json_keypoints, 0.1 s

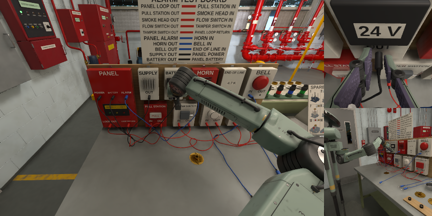R 851 107 260, 76 21 -62, 26 -96 0, 20. Base. Camera 244 22 567, 82 20 -53, 24 -97 0
{"arm": {"points": [759.8, 82.4, 334.0, 845.6, 126.5, 259.9, 856.2, 87.6, 259.9]}, "base": [0.0, 0.0, 0.000]}

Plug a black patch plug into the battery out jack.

{"arm": {"points": [750.8, 78.3, 335.7, 836.5, 124.4, 262.2, 848.1, 82.1, 262.2]}}
